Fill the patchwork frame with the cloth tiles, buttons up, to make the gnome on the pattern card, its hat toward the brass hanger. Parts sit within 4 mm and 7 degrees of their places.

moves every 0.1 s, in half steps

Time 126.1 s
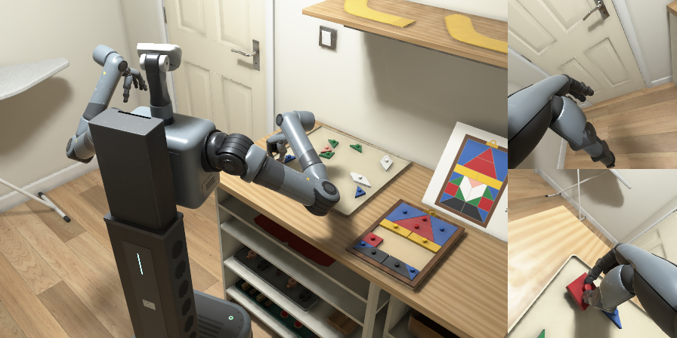C534 R516761649500600500423500563001t516533623i524558625m506543570r487540562e548730550 L373716707501600501460501408096t517513622i529394623m506393625r482393621e336738635

R526460465500510500500
R546482442499516502500
R563496419499520502500e480488402
R572500407500524500500e466492392
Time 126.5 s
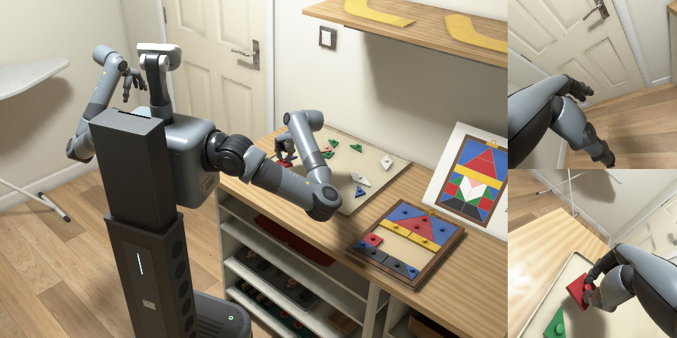C534 R525754637500600501430499572001t516533623i524558625m506543570r487540562e547726535 L373716707501600501460501408096t517513622i529394623m506393625r482393621e336738635

R575500402498526499500e455498395
R575500402498528499500
R577502402498528499500
R579502403498526499500
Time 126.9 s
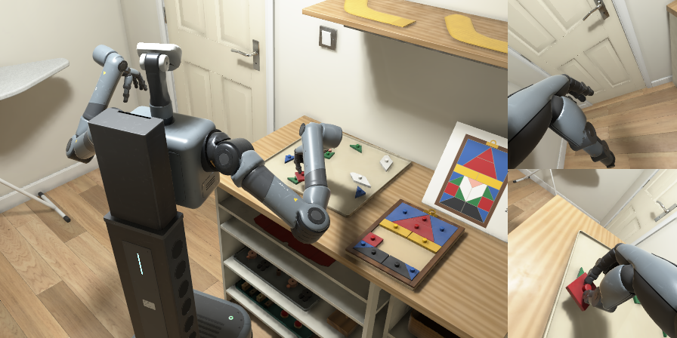C534 R542754615500600501447499585001t516533623i524558625m506543570r487540562e535727514 L373716707501600501460501408096t517513622i529394623m506393625r482393621e336738635

R580502401498526501500
R578502401498528501500
R578502401498528499500
R577502402498528499500
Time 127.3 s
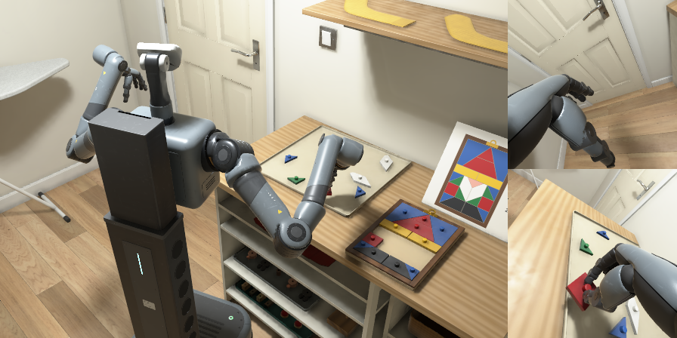C534 R557754597500600501462499593001t516533623i524558625m506543570r487540562e522729502 L373716707501600501460501408096t517513622i529394623m506393625r482393621e336738635

R579502403498528499500
R580502401498528499500
R580502401500526500500
R578502401500526500500
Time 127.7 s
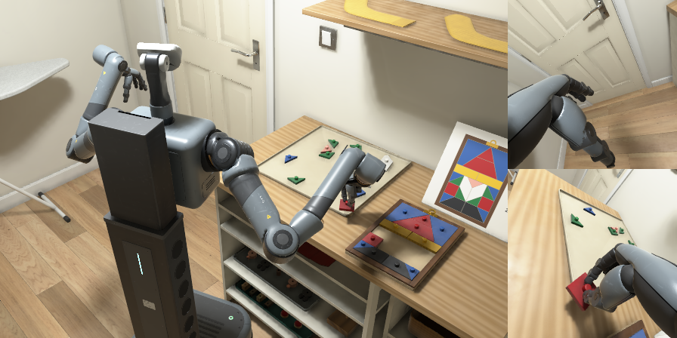C534 R574754575500600500483500598001t516533623i524558625m506543570r487540562e516729498 L373716707501600501460501408096t517513622i529394623m506393625r482393621e336738635

R578502401498528499500
R577500402498528499500
R579500403498528499500
R579502403498528499500e515480498
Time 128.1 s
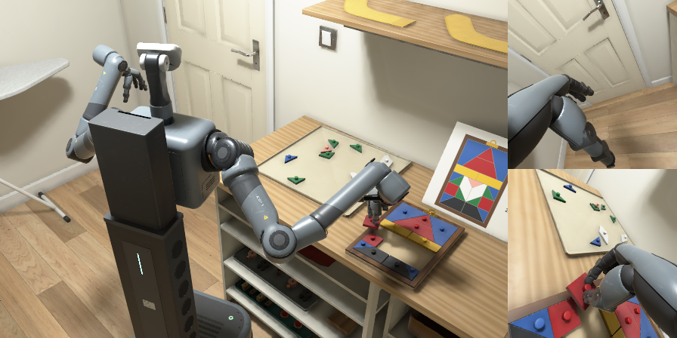C534 R593753551500600500506500600001t516533623i524558625m506543570r487540562e516728497 L373716707501600501460501408096t517513622i529394623m506393625r482393621e336738635

R577502402498528499500e521476499
R577500402498528499500e526476503
R574502406500526500500
R568508413499524498500
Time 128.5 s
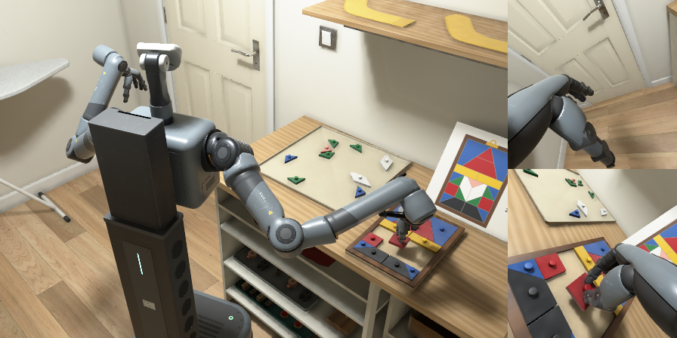C534 R610754530499600501526500597001t516533623i524558625m506543570r487540562e521722498 L373716707501600501460501408096t517513622i529394623m506393625r482393621e336738635

R555516434499520498500
R536522456498512499500
R518522478498506499500
R506516493
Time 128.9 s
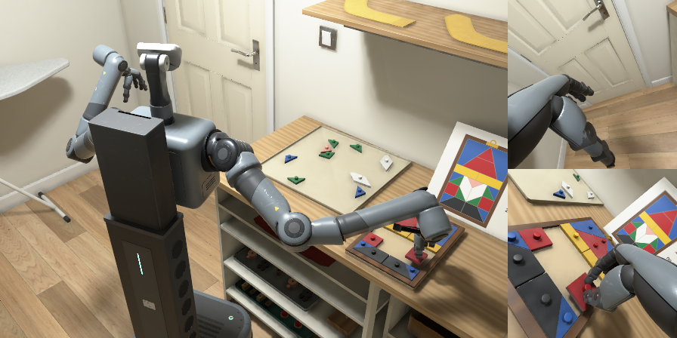C534 R618758519499600500535500593001t516533623i524558625m506543570r487540562e526720500 L373716707501600501460501408096t517513622i529394623m506393625r482393621e336738635

R502508499
hold
Rt502503499
hold
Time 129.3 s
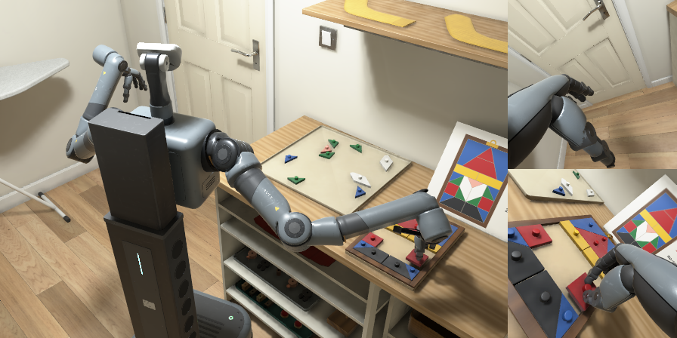C534 R618759519500600500536500593001t516533623i524558625m506543570r487540562e526721500 L373716707501600501460501408096t517513622i529394623m506393625r482393621e336738635

hold
R498504499
R499508498
R501510498
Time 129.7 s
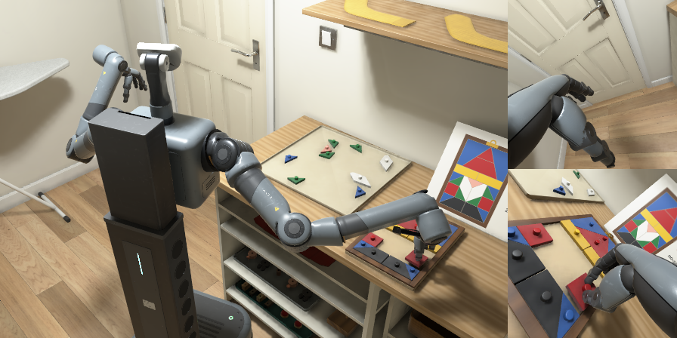C534 R618760519500600500536500593001t517533623i524558625m506543570r487540562e526721500 L373716707501600501460501408096t517513622i529394623m506393625r482393621e336738635

R500510500
R499510502
R500510500
R499508496
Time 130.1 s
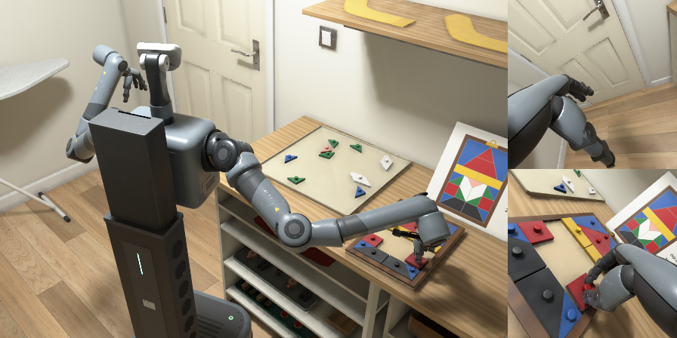C534 R618762519500600500536500593001t517533623i524558625m506543570r487540562e526722501 L373716707501600501460501408096t517513622i529394623m506393625r482393621e336738635

R500506494
R500504494
R499502496
R499502498
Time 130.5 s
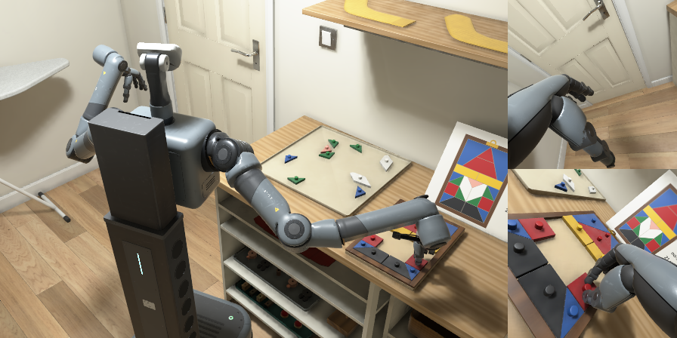C534 R618763517500600500536500593001t517533623i524558625m506543570r487540562e526722501 L373716707501600501460501408096t517513622i529394623m506393625r482393621e336738635

R500504500
hold
hold
Rt500502500
R500498500t500501500i500499500
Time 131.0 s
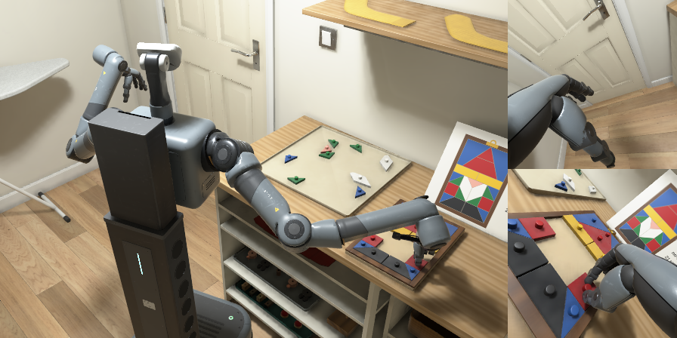C534 R618763517500600500536500593001t517533623i524558625m506543570r487540562e526722501 L373716707501600501460501408096t517513622i529394623m506393625r482393621e336738635

Rt500499500i500501500
Ri500501500
R500496500t500498500i500502500
R500494500t500497500i500503500
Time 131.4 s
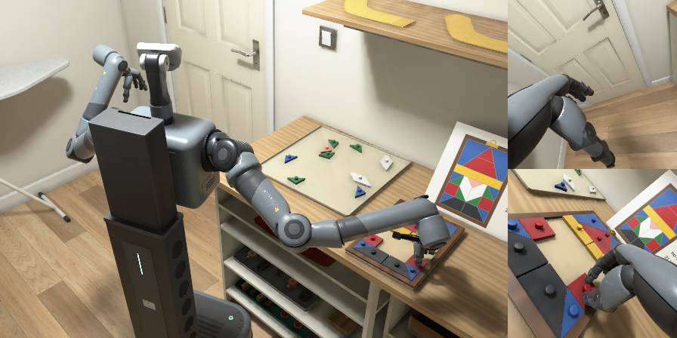C534 R618763517500600500536500593004t516531623i525560625m506543570r487540562e526722501 L373716707501600501460501408096t517513622i529394623m506393625r482393621e336738635

R500490500t501494500i501507500m500500501r500500501
R500484500i501507500m500500503r500500502
R497472505t500497500m500500504r500500503
R493466517r500500503
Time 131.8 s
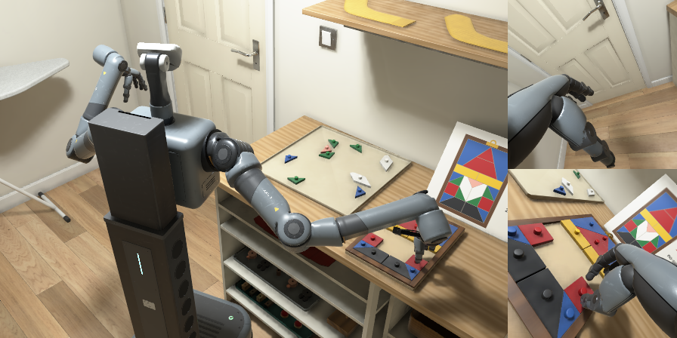C534 R618759518500600500536500593013t517526623i525567625m506543573r487540564e526721500 L373716707501600501460501408096t517513622i529394623m506393625r482393621e336738635

R484476543t500499500m500500502
R475490570500502500500
R469498595500504500500r500500501e473520491
R464498613
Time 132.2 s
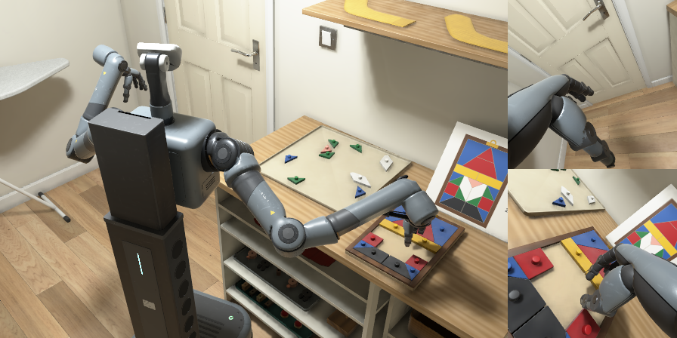C534 R612756535500600499537501593014t517525623i525568625m506543574r487540566e522724499 L373716707500600501460501408096t517513622i529394623m506393625r482393621e336738635

R460498620502502501500
R460500620502504501500
R460500620
R460500620500502500500
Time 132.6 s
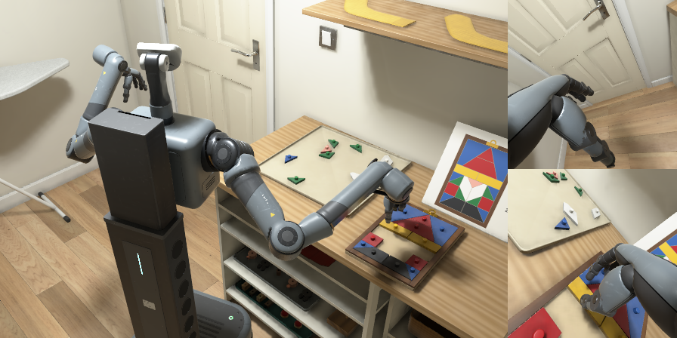C534 R605756558500600500539500592014t517525623i525568625m506543574r487540567e520728500 L373716707500600501460501408096t517513622i529394623m506393625r482393621e336738635

R460500620500504500500
R460500620
R460498620502502499500
R461498618501504498500
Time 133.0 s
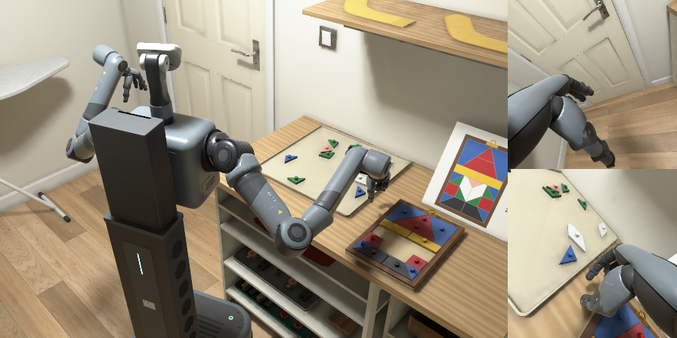C534 R595756588500600500542500591014t517525623i525568625m506543574r487540567e524730505 L373716707500600501460501408096t517513622i529394623m506393625r482393621e336738635

R461500618
R460500620502502501500
R460500620502504501500
R461500618
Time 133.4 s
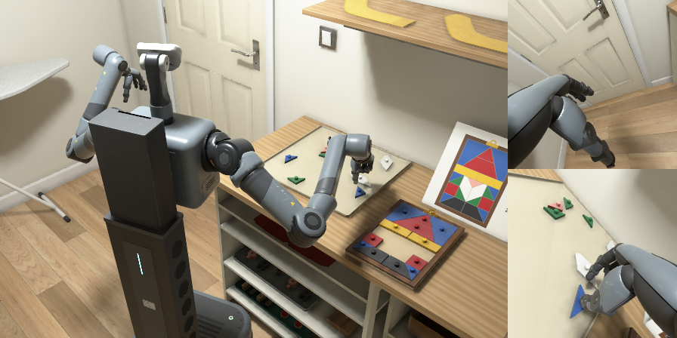C534 R586756614499600499544501590014t517525623i525568625m506543574r487540567e534730515 L373716707500600501460501408096t517513622i529394623m506393625r482393621e336738635

R461498618501502498500
R461498618501504498500
R463500618
R462500620502502501500
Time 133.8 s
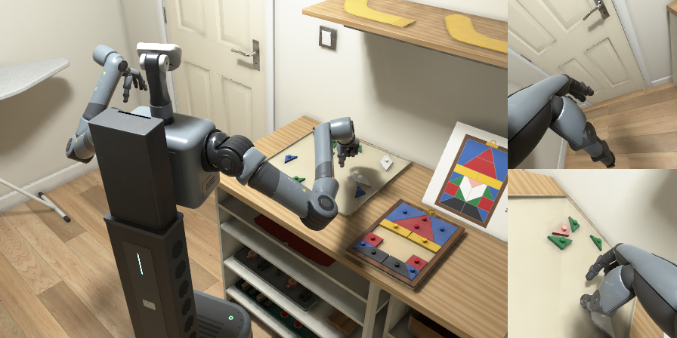C534 R579756637500600499546501589014t517525623i525568625m506543574r487540567e544729532 L373716707500600501460501408096t517513622i529394623m506393625r482393621e336738635

R462502620502504501500
R461506616
R467514603502502499500
R472522584502502499500
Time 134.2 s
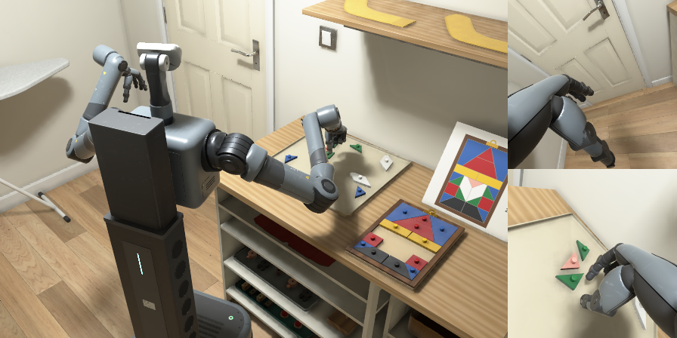C534 R570758664500600499548500588014t517525623i525568625m506543574r487540567e547731554 L373716707500600501460501408096t517513622i529394623m506393625r482393621e336738635

R482522553
R491518527
R497512510
R499504502
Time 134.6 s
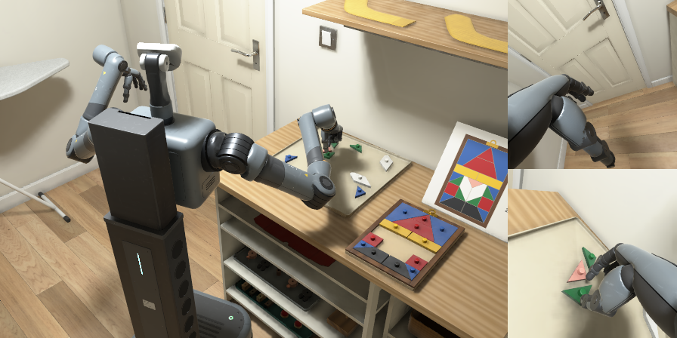C534 R568761670500600500548500588014t517525623i525568625m506543574r487540567e546733561 L373716707500600501460501408096t517513622i529394623m506393625r482393621e336738635

hold
hold
R501512498t500504500i500495500
R502524499
R502526499i500495500
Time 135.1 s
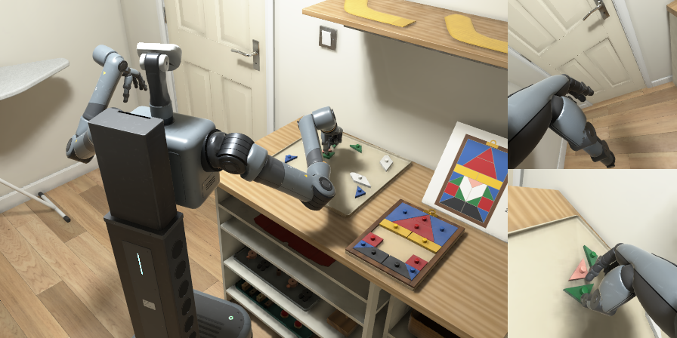C534 R568764670500600500548500588009t517528623i525564625m506543574r487540567e545734561 L373716707501600501460501408096t517513622i529394623m506393625r482393621e336738635

R500518500t500503501i500495500
Ri500495500
R500502500t500504500i500495500
Rt500506500i500494500
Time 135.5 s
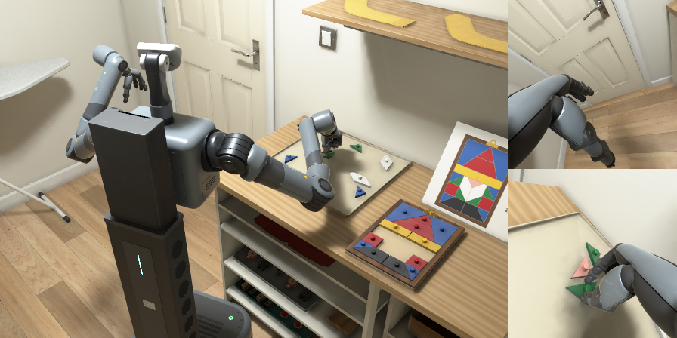C534 R568766670500600500548500588004t517531624i525558625m506543574r487540567e545735560 L373716707501600501460501408096t517513622i529394623m506393625r482393621e336738635

Ri500494500
Rt500503499i500496498r500500499
R501498498t501504498m500500498r500500498
R501484498m500500497r500500497
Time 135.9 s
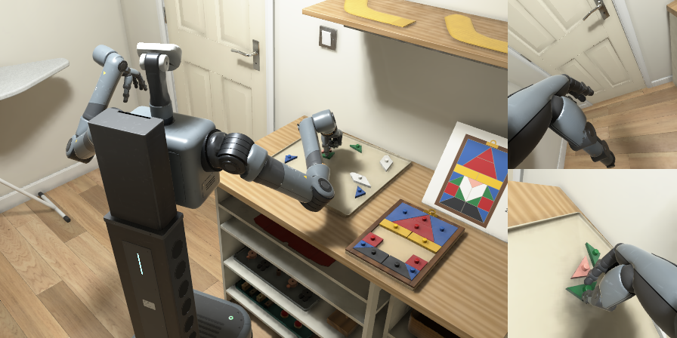C534 R568766670500600500548500588002t517532624i524557625m506543574r487540566e545735560 L373716707501600501460501408096t517513622i529394623m506393625r482393621e336738635

R501464498t501504499r500500497
R500448494500504500500m500500497
R503444482500508500500
R509460457500516500500
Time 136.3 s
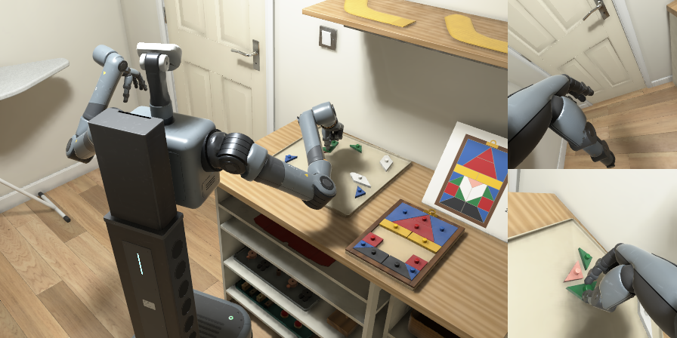C534 R568756668500600501551499586002t517532624i524557625m506543570r487540563e547732560 L373716707501600501460501408096t517513622i529394623m506393625r482393621e336738635

R515482427498526501500
R520496400499538502500
R524500384500544500500
R526500379498546499500
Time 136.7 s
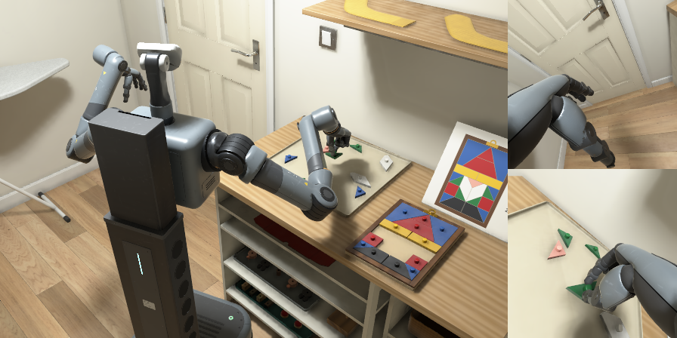C534 R573754648500600501571500570002t517532624i524558625m506543570r487540563e545733544 L373716707501600501460501408096t517513622i529394623m506393625r482393621e336738635

R526500377498548499500
R524502376498548499500
R524502376498548499500
R526502377498548501500e459504427
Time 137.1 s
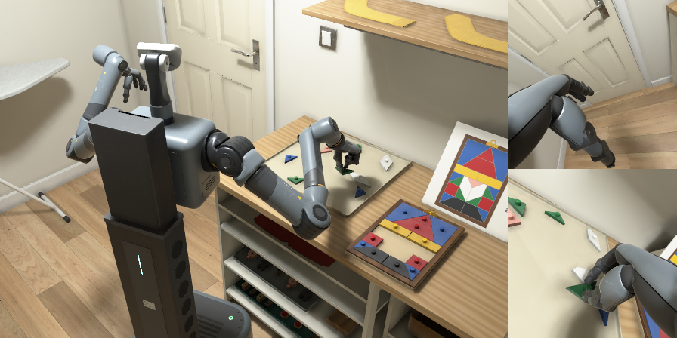C534 R578754621500600501591499541001t517532624i524558625m506543570r487540563e537735526 L373716707501600501460501408096t517513622i529394623m506393625r482393621e336738635

R526502377499546502500
R527500375498546499500
R525502374498548499500
R526502377498548501500
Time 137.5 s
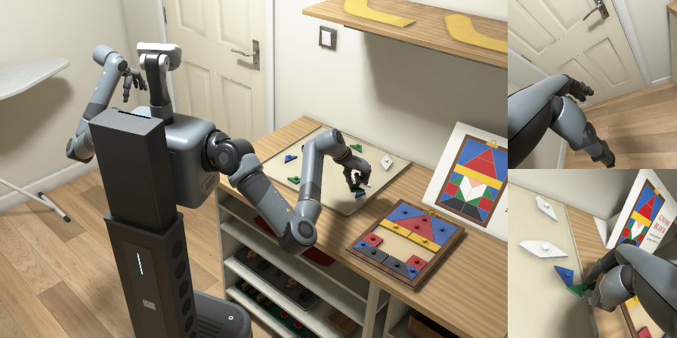C534 R584754594500600501600500507002t517532624i524558625m506543570r487540563e526737513 L373716707501600501460501408096t517513622i529394623m506393625r482393621e336738635

R526502377498548501500
R526502377498548499500e454502463
R527502375498548499500e457500466
R527502375498548499500e461502475
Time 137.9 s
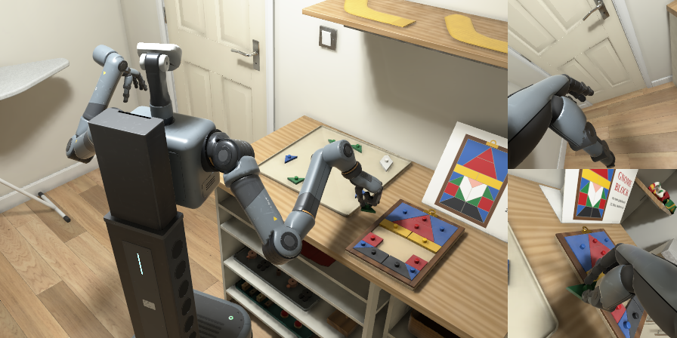C534 R589754571500600501597500477002t517532624i524558625m506543570r487540563e516738505 L373716707501600501460501408096t517513622i529394623m506393625r482393621e336738635

R526502377498548499500e465504483
R525504380498546501500e471502486
R523510388499542502500e478500488
R519518414500532500500
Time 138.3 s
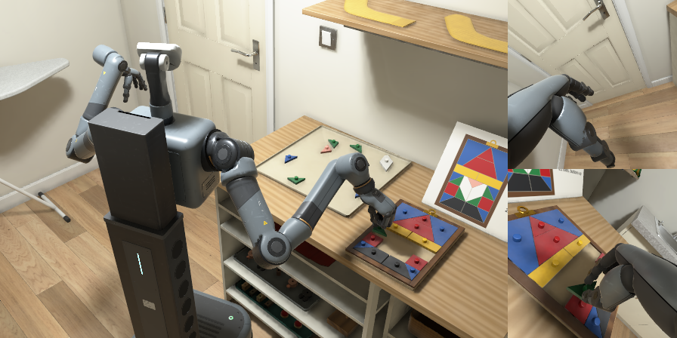C534 R595754541500600501581501442002t517532624i524558625m506543570r487540563e509739501 L373716707501600501460501408096t517513622i529394623m506393625r482393621e336738635

R511522441498522499500
R506520470498512499500
R503518490
hold
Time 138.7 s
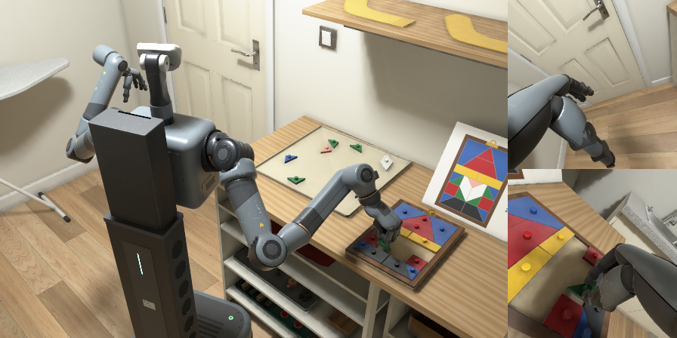C534 R596758533500600500575500434002t517532624i524558625m506543570r487540563e507740501 L373716707501600501460501408096t517513622i529394623m506393625r482393621e336738635

hold
hold
R500502500499500502500
R503504503499498504500
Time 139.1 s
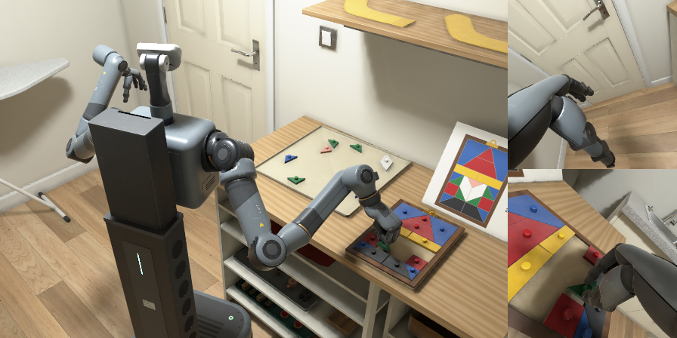C534 R596759533500600500575500434002t517532624i524558625m506543570r487540563e507740501 L373716707501600501460501408096t517513622i529394623m506393625r482393621e336738635

R503506503501496504500
R501508502501498504500
R500510500
R500510500
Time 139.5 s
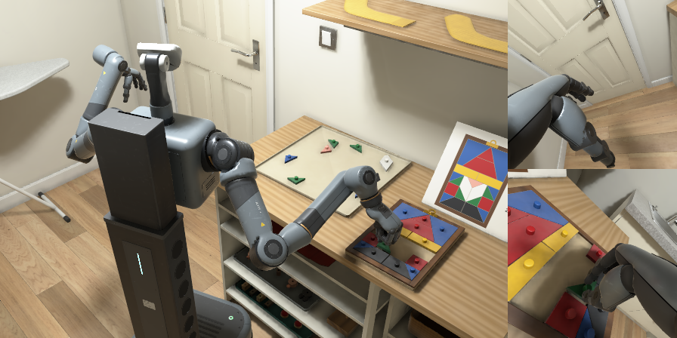C534 R597761534497600500576503435002t517532624i524558625m506543570r487540563e508740502 L373716707501600501460501408096t517513622i529394623m506393625r482393621e336738635

R498508499
R496506499
R494506500
R494504500
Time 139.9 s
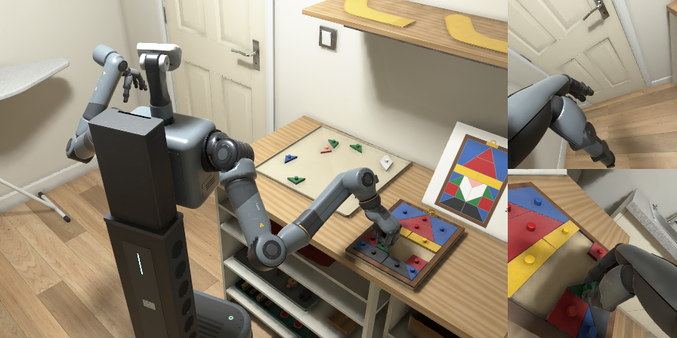C534 R596763534497600500576503435001t517532624i524558625m506543570r487540563e506740501 L373716707501600501460501408096t517513622i529394623m506393625r482393621e336738635

R496504499
R498504499
hold
R500502500
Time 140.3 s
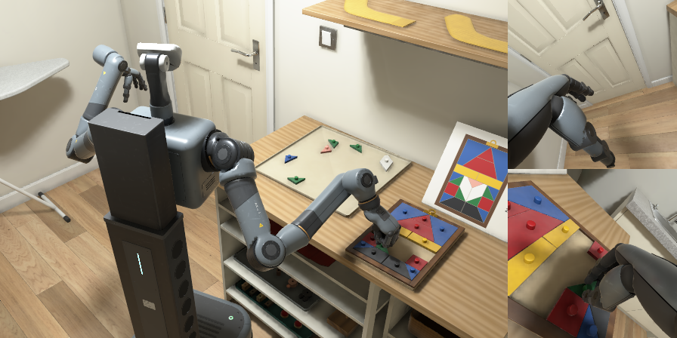C534 R595763534497600500576502435001t517533624i524558625m506543570r487540563e506740501 L373716707501600501460501408096t517513622i529394623m506393625r482393621e336738635

hold
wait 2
R500498500t501501500i500498500
Rt500501500i500501500
R500498500t500499500
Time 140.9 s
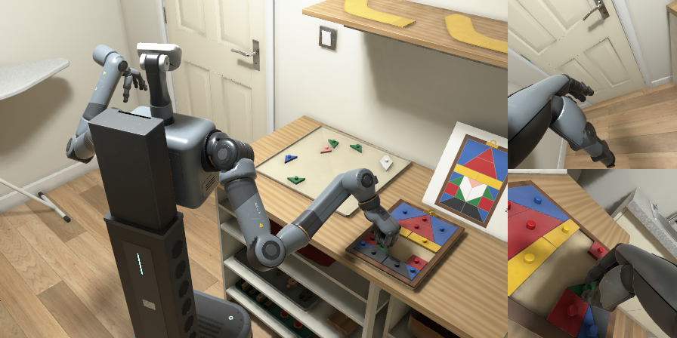C534 R596763534497600500576503435002t517532624i524558625m506543570r487540563e506740501 L373716707501600501460501408096t517513622i529394623m506393625r482393621e336738635

R500496500t500498500i500502500
R500496500t500497500i500502500
R500496500t500497500i500503500
R500490500t500494500i501507500m500500502r500500502
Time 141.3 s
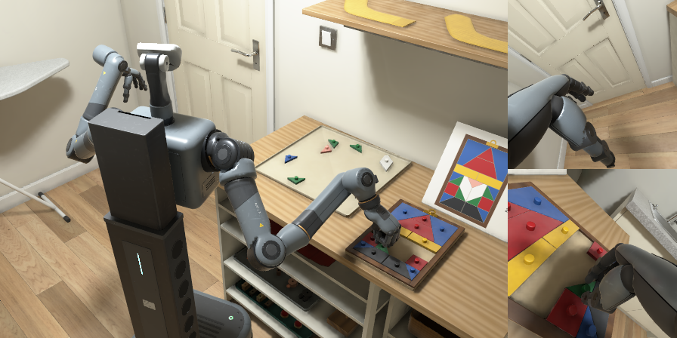C534 R596762534497600500576503435007t517529624i525562625m506543570r487540563e506740501 L373716707501600501460501408096t517513622i529394623m506393625r482393621e336738635

R499484502500498500500i501507500m500500504r500500503
R500474508500496500500t500497500
R501468519500492500500m500500503r500500502e517490498
R502476546500484500500e522490502
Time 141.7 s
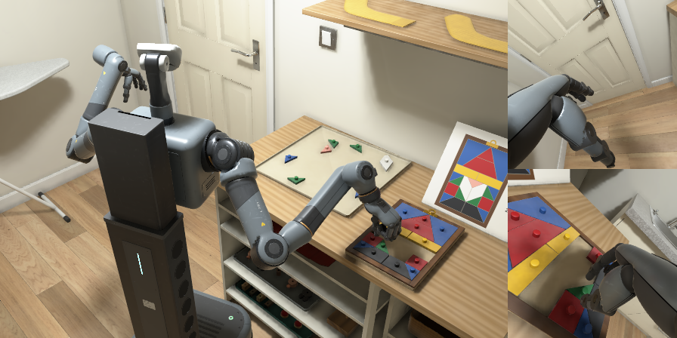C534 R596757537497600500579502438014t517525624i525568625m506543574r487540566e508739501 L373716707501600501460501408096t517513622i529394623m506393625r482393621e336738635

R501488575502472501500e526494511
R502496602502462499500e533498517
R504500619502456499500e541496523
R504500627502452499500e548494529
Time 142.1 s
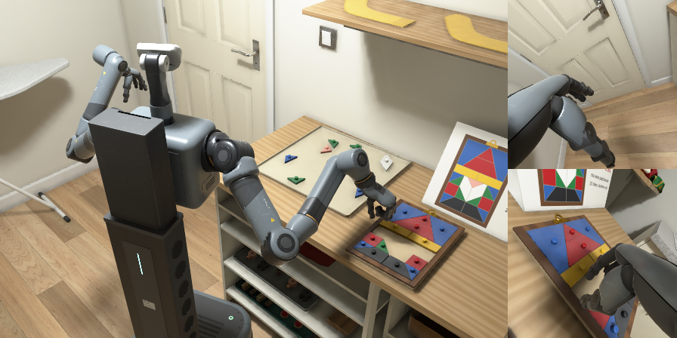C534 R596756557497600500592503460014t517525624i525568625m506543575r487540566e516738505 L373716707501600501460501408096t517513622i529394623m506393625r482393621e336738635

R503498629501450498500e550492532
R503500629502450499500e552492537
R503500629502452499500e553490543
R504500627502452499500e554488547
